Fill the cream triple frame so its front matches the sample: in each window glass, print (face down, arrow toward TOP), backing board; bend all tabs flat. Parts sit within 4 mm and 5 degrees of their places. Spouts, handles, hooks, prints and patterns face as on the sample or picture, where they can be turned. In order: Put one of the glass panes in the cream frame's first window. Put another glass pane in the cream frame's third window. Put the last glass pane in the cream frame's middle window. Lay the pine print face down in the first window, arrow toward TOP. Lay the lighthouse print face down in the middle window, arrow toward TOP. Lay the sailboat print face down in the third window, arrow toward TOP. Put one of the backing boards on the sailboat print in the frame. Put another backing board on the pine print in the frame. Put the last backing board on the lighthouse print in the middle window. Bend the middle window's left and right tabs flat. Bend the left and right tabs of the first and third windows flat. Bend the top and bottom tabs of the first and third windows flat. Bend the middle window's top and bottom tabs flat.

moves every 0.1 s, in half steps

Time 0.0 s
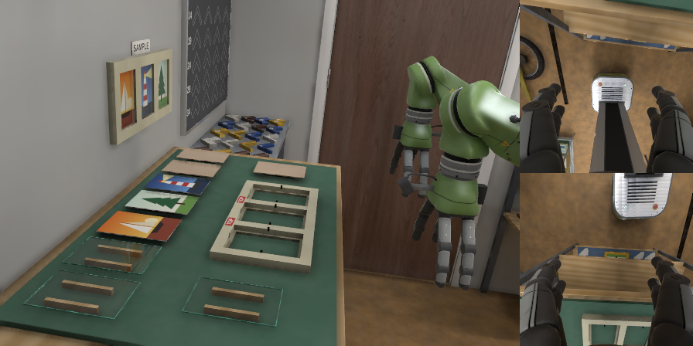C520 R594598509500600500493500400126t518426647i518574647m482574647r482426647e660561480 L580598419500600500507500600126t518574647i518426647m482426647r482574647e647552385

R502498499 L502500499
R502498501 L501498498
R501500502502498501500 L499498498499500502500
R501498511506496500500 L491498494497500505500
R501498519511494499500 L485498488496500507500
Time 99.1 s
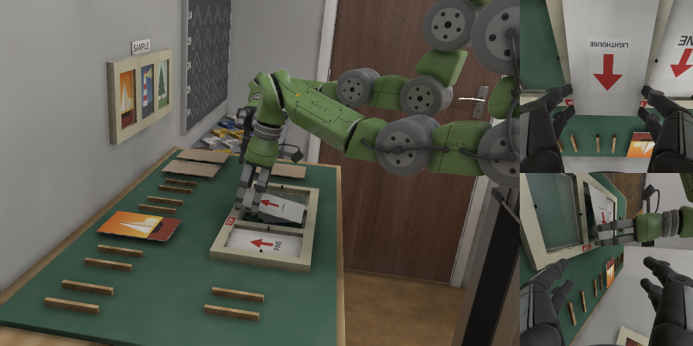C520 R495588533487543411493410457108t518438647i518562647m482562647r482439647e566549545 L499607490485599502484500401096t518557647i518445646m482444647r482557646e567556439

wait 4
R501498496 L501498496
hold
R501498496
hold
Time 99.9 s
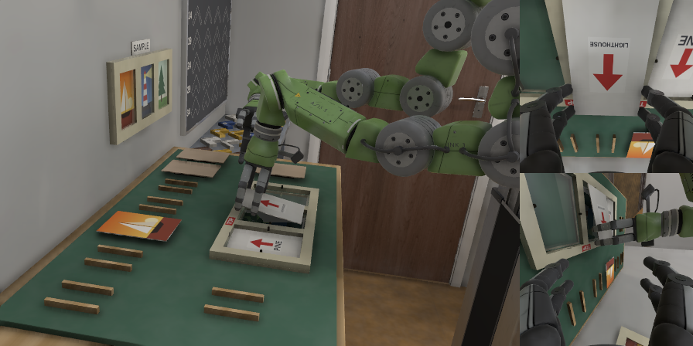C520 R495588533487543411493410457108t518438647i518562647m482562647r482439647e566549545 L499607490485599503484500401096t518557647i518445646m482444647r482557646e567556439

R503498497
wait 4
L502502499498498501500
L502506501496498501500
L504508501494498500500
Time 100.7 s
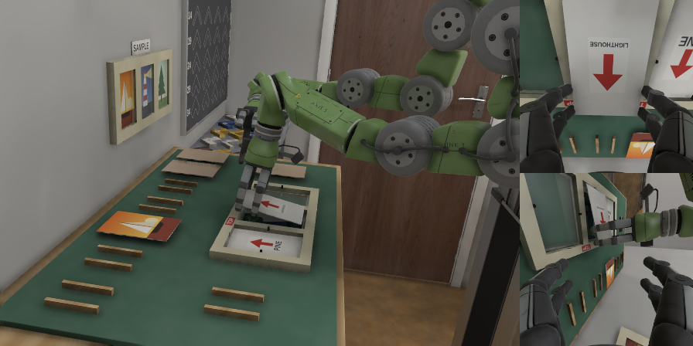C520 R495588533487543411493410457108t518438647i518562647m482562647r482439647e566549545 L499608491484599501485498401096t518557647i518445646m482444647r482557646e567556439

L506510500494498500500
L507512496
L508512494
L507510496
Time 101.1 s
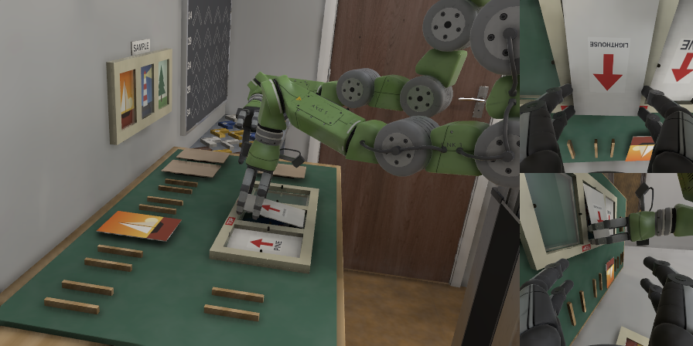C520 R495588533487543411493410457108t518438647i518562647m482562647r482439647e566549545 L500610491484599498485495401096t518557647i518445646m482444647r482557646e568556440

L507508496
hold
L502502499
L502500501
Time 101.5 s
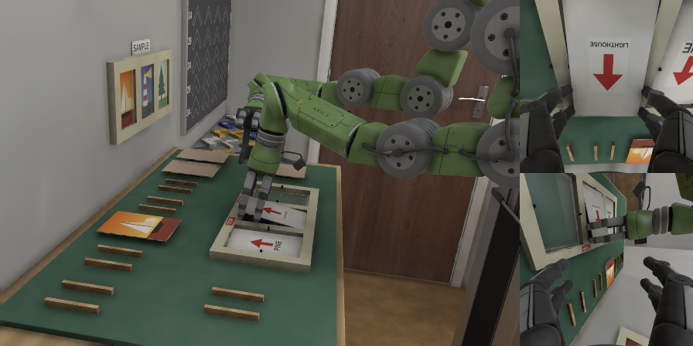C520 R495588533487543411493410457108t518438647i518562647m482562647r482439647e566549545 L501612490484599498485496401096t518557647i518445646m482445647r482557646e568557439

L502500501
L502500501
hold
L502502499504502501500
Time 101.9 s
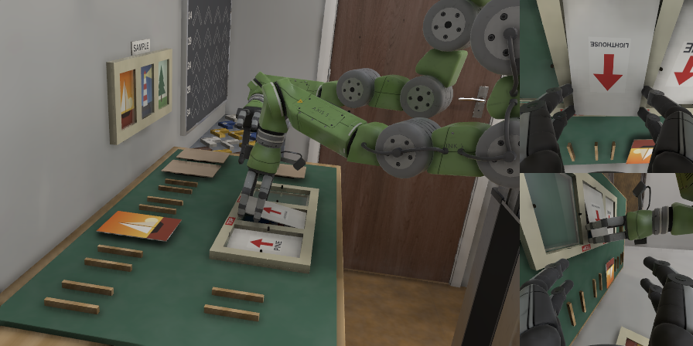C520 R495588533487543411493410457108t518438647i518562647m482562647r482439647e566549545 L501612491484599498485496401096t518557647i518445646m482445647r482557646e568557440

L502502499506502500500
L502502499506500500500
L502502499504500499500t500498500i500505501m500505501r500493501
Lt500499500i500502500m500501500r500498500
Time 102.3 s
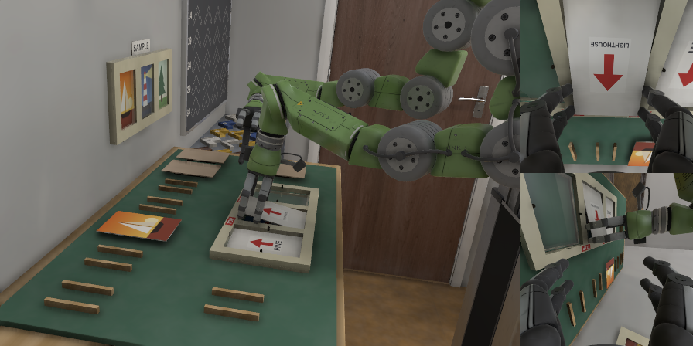C520 R495588533487543411493410457108t518438647i518562647m482562647r482439647e566549545 L501612491485599503484500401097t518558647i518445646m482445647r482557646e569558438

Lt500501500i500499500m500499500r500501500
Lt500501500i500498500m500498500r500501500
Lt500502500i500498500m500498500r500501500
Lt500502500i500497500m500497500r500502500
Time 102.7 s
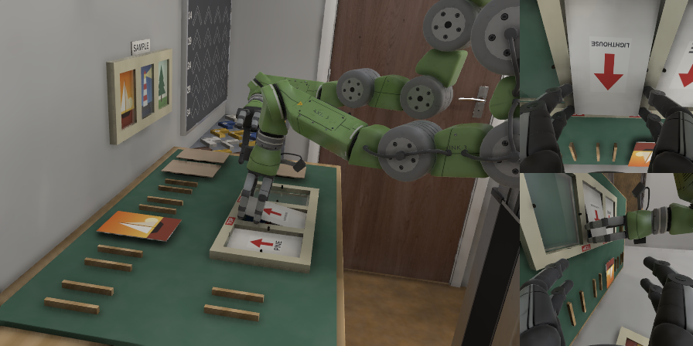C520 R495588533487543411493410457108t518438647i518562647m482562647r482439647e566549545 L501613491485599503484500401100t518560647i518444646m482443647r482559646e569558438

Lt500503500i500496500m500497500r500503500
Lt500501500r500502500
Li500497500
hold
L501498496
L501494496
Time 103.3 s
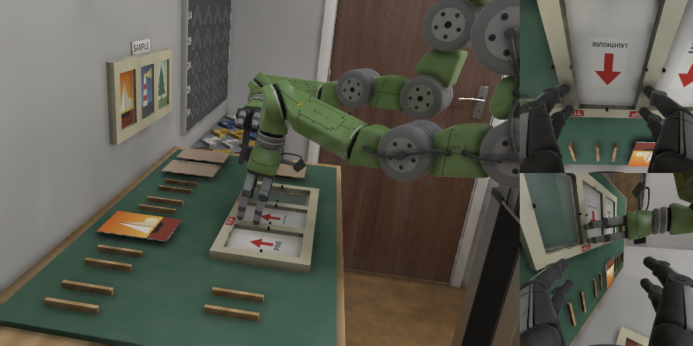C520 R495588533487543411493410457108t518438647i518562647m482562647r482439647e566549545 L501612491485599502484500401106t518561647i518439647m482440647r482561646e569558438

L501488498i500499500r500501500
L502480499m500499500
L502472499
L502476499r500499500
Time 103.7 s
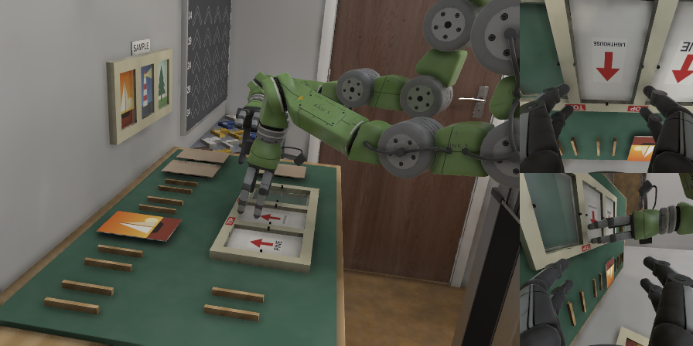C520 R495588533487543411493410457108t518438647i518562647m482562647r482439647e566549545 L501608491485599502484500401106t518561647i518439647m482440647r482562646e568556438

L501484498
L501492498
hold
hold
L501498496
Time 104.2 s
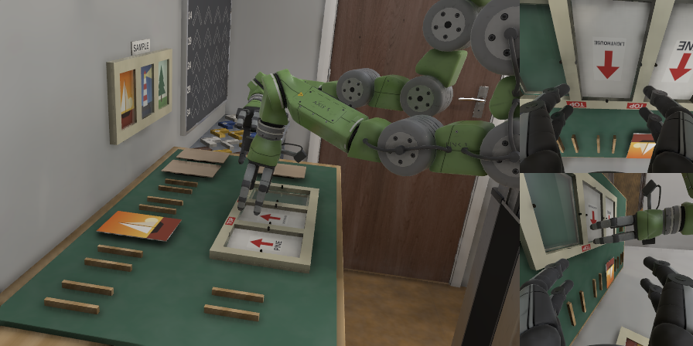C520 R495588533487543411493410457108t518438647i518562647m482562647r482439647e566549545 L501607491485599502484500401106t518561647i518439647m482440647r482561646e568555439

L497498495
L490498491
L483498487501500498500
L472498482
